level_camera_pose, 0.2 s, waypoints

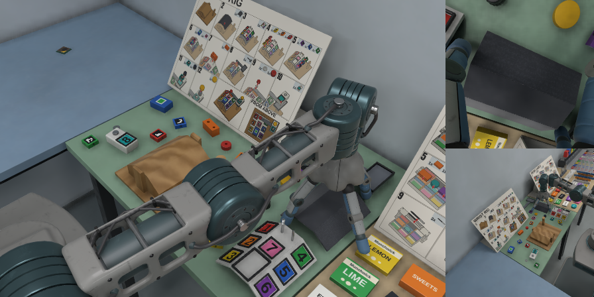R 207 719 613, 0 100 0, 93 0 36, 160, tips 0 -93 158, 124 0 138, 0 93 158, -124 0 138. Base. Camera 747, -1 67 74, 100 1 0
R552680403500600500593500536160t500500500i500500500m500500500r500500500 B500500500

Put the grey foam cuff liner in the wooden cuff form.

R552679403500600500593500537149t500510501m500489501
